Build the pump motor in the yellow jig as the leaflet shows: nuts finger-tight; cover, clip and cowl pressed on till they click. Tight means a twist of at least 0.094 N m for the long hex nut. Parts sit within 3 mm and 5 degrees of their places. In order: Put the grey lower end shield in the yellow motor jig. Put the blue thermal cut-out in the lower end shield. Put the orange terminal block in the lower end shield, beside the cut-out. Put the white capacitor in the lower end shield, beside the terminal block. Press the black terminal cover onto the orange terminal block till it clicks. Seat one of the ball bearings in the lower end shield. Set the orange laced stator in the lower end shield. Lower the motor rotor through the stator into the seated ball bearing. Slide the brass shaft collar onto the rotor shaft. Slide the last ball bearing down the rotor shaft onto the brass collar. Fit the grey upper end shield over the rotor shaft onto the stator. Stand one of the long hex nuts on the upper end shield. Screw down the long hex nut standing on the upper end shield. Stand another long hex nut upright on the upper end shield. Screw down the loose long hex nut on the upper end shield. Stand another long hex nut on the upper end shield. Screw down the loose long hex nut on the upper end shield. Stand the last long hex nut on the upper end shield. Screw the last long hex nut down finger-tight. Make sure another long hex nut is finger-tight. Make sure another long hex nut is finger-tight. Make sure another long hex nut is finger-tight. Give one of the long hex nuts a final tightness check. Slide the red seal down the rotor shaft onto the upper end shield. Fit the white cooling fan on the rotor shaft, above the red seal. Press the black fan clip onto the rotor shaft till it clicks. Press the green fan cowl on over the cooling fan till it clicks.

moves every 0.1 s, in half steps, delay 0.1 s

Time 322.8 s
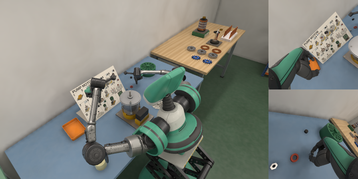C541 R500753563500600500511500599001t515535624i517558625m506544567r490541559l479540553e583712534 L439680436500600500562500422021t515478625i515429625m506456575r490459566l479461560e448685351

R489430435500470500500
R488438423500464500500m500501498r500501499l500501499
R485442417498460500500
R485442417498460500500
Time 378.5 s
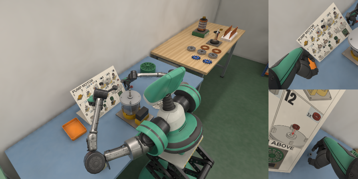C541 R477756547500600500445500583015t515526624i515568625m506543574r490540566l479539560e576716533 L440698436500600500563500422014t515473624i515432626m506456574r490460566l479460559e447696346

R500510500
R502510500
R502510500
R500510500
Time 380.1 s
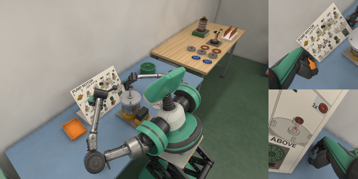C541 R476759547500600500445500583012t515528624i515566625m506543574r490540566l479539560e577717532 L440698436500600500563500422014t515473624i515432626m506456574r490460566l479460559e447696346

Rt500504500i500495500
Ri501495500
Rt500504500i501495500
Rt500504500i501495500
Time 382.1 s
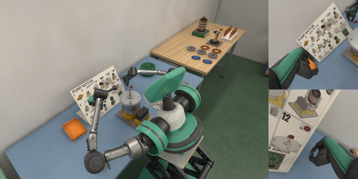C541 R476743547500600500445500584001t515535624i517557626m506544564r490541557l478541551e575712533 L440698436500600500563500422014t515473624i515432626m506456574r490460566l479460559e447696346

R500386500
R500388500
R500396500
R500406500
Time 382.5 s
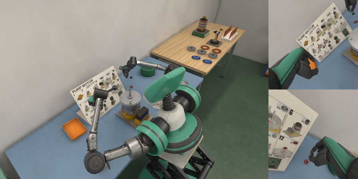C541 R476720547500600500445500584001t515535624i517557626m506545563r490542556l478542551e571704532 L440698436500600500563500422014t515473624i515432626m506456574r490460566l479460559e447696346

R500428500
R500448500
R500474498
hold
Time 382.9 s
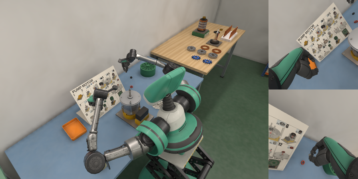C541 R476707547500600500445500584001t515535624i517557626m506545563r490542556l478542551e568697531 L440698436500600500563500422014t515473624i515432626m506456574r490460566l479460559e447696346

hold
R502500502
R502496502 L502496500
R504482497500500502500e506480497 L504484497e494504511
R503462495e511456490 L504466497500500502500e492504524
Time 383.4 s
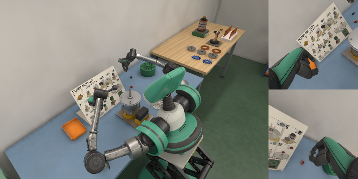C541 R477707547500600500445500584001t515535624i517557626m506545563r490542556l478542551e567696531 L440698436500600500563500422014t515473624i515432626m506456574r490460566l479460559e447696346

R504450497e514436486 L504454497e494496527
R502458498e512436484 L502458498e498492527
R500480500e506456489 L500476500e497504529
R497500505500500498500e501482496 L495496505498500498500e495520529
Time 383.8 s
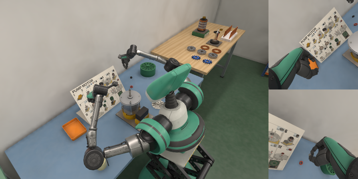C541 R477698547499600500445500584001t515535624i517557626m506545563r490542556l478542551e569685528 L440689435499600501563501422014t515473624i515432626m506456574r490460566l479460559e446696351

Rt503516494r500501500 L495506505e495518519
R496504503 Le497510509
hold
hold
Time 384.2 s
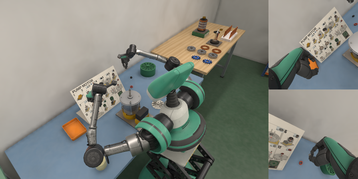C541 R476699547501600500445501584001t516535624i517557626m506545563r490543556l478542551e570683528 L439690436500600500563500422014t515473624i515432626m506456574r490460566l479460559e445699355

R508486485500506500500
R511482470500512500500
R520480446500522500500
R527484427500530500500
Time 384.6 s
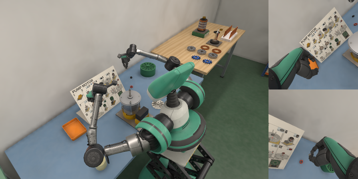C541 R478696544500600500448500586001t516535624i517557626m506545563r490543556l478542551e570682527 L440689436500600500563500422014t515473624i515432626m506456574r490460566l479460559e445699355

R532486412500536500500e501464492
R535490405500538500500e502444488
R537490405500540500500e501434480
R537490405498540498500e494430473
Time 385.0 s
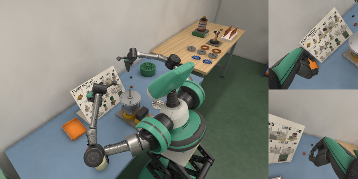C541 R484694528499600500470499595001t516535624i517557626m506545563r490543556l478542551e570675526 L440689436500600500563500422014t515473624i515432626m506456574r490460566l479460559e445699355

R535488405498540498500e488426465
R535488403498538498500e489418455
R537490403500540498500t503515495e491412445
R537490405500540498500e494412436
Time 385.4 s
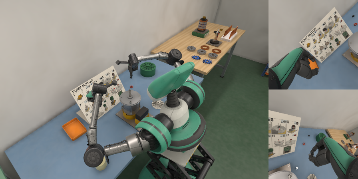C541 R491692509499600500497500600001t516535624i517557626m506545563r490543556l478542551e568660519 L440689436500600500563500422014t515473624i515432626m506456574r490460566l479460559e445698355

R537488405498540498500e490418429 L500498500
R535490403498540498500e490428429
R535502405498540498500e483446434
R534520409500536498500e479464447
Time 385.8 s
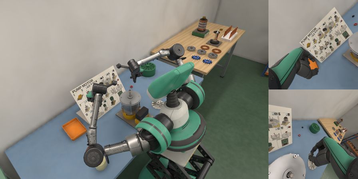C541 R498691489499600501525499597001t517535624i517557626m506545563r490543556l478542551e567644506 L440689436500600500563500422014t515473624i515432626m506456574r490460566l479460559e445699355

R526548435498528498500e475488470
R514568461498516498500e476504490
R506566485
R503548495498502500500
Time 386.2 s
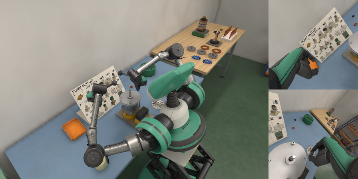C541 R503699475500600501543499590001t517535624i517557626m506545563r490543556l478542551e562640499 L440689436500600500563500422014t515473624i515432626m506456574r490460566l479460559e445699355

R502524498
hold
hold
R500498500
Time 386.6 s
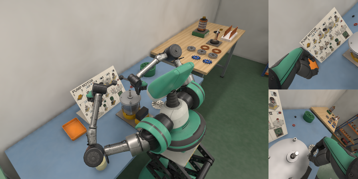C541 R504706475499600500544500590001t517535624i517557626m506545563r490543556l478542551e560642499 L440689436500600500563500422014t515473624i515432626m506456574r490460566l479460559e445699356

hold
hold
hold
R500502502
R501504504500500498500
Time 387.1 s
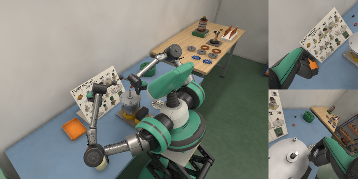C541 R504706475499600500544500590001t517535624i517557626m506545563r490543556l478542551e560642499 L440689436500600500563500422014t515473624i515432626m506456574r490460566l479460559e445699356

R501508504
R502510502
R502512500
R500510500
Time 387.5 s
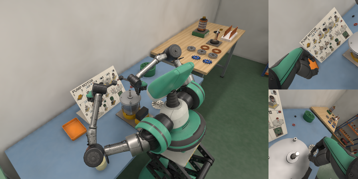C541 R504707475500600500544500590001t517535624i517557626m506545563r490543556l478542551e560642500 L440689436500600500563500422014t515473624i515432626m506456574r490460566l479460559e445699355

R500510500
R500510500
R500510500
R500498500
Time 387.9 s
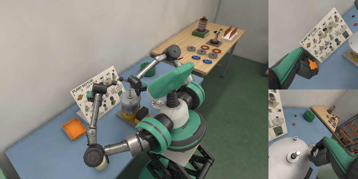C541 R504710475500600500544500590001t517535624i517557626m506545563r490543556l478542551e559643500 L440689436500600500563500422014t515473624i515432626m506456574r490460566l479460559e445699355

R502498500
hold
hold
Rt501515495
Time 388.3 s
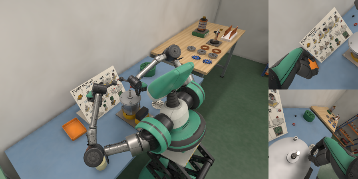C541 R504709475500600500544500590001t517535624i517557626m506545563r490543556l478542551e559643500 L440689436500600500563500422014t515473624i515432626m506456574r490460566l479460559e445699355

hold
hold
hold
R502500500
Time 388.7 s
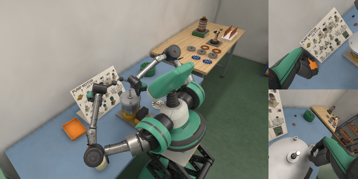C541 R504709475500600500544500590001t517535624i517557626m506545563r490543556l478542551e559643500 L440689436500600500563500422014t515473624i515432626m506456574r490460566l479460559e445699355

R504500499
R504502499
R502506500
R500510500
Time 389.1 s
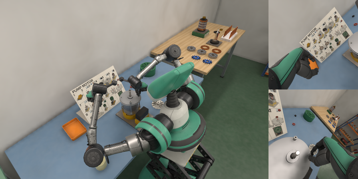C541 R504710475500600500544500590001t517535624i517557626m506545563r490543556l478542551e560643501 L440689436500600500563500422014t515473624i515432626m506456574r490460566l479460559e445699356

R500510500
R500508500
R500498500
hold
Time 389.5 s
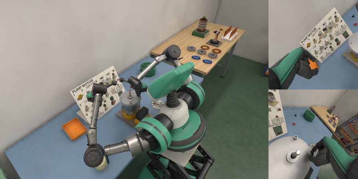C541 R504711475500600500544500590001t517535624i517557625m506545563r490543556l478542551e559643501 L440689436500600500563500422014t515473624i515432626m506456574r490460566l479460559e445699355

hold
hold
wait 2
R500500498t500508498i500492497
R499500496t501500500i500500501
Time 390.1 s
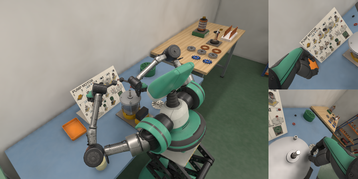C541 R504711475500600500544500590001t516534624i517557625m506545563r490543556l478542551e559643501 L440689436500600500563500422014t515473624i515432626m506456574r490460566l479460559e445699356

R497500492t500499500i500501500
R497500492t500498500i501501500
R497500492t500497500i500500499
R497500492t500496500i500500499
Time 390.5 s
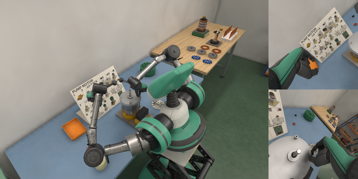C541 R504711474500600500544500590005t516533624i517562627m506545563r490543556l478542551e558643500 L440689436500600500563500422014t515473624i515432626m506456574r490460566l479460559e445699356

Rt499492500i499506498m500498503r500499502l500499503
R499500496t499491500i499509498m500497505r500498506
Ri499509498m500499509r500499505l501498506
Ri499505500m500500506r500499503l500499504
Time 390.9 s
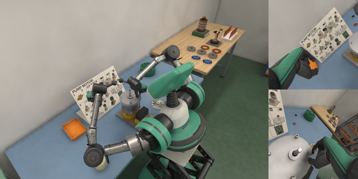C541 R503711473500600500544500590016t515525624i516570625m506542567r490541560l478541553e558643500 L440689436500600500563500422014t515473624i515432626m506456574r490460566l479460559e445699356

Ri500500501m500501505r500500502l500500503
Ri500498501m500501503r500500502l500500502
Rr500500502
Rr500500502
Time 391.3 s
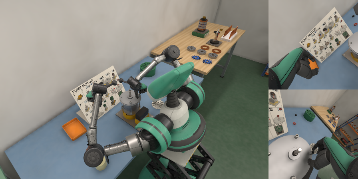C541 R503711473500600500544500590020t515523624i515572625m506543573r490541563l478540558e558643500 L440689436500600500563500422014t515473624i515432626m506456574r490460566l479460559e445699355

Rr500500502l501500501
R497500496l501500501
R495500493
R494500489r500499501
R498498488
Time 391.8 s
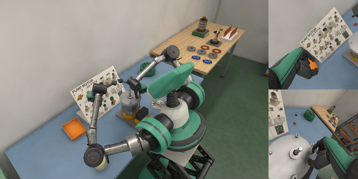C541 R503711473500600500544500590020t515523624i515572625m506544574r490541565l479540559e557643499 L440689436500600500563500422014t515473624i515432626m506456574r490460566l479460559e445699356

R502498489
R506498489
R506500489i500496499
R504500485i500495499
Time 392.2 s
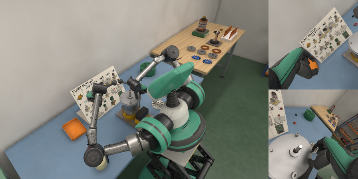C541 R503711471500600500544500590022t515523624i515575626m506544574r490540566l479540559e556643498 L440689436500600500563500422014t515473624i515432626m506456574r490460566l479460559e445699356

R502500486i500494499
R498498486i500493499
R494498487i501492499
R490500489i501491499
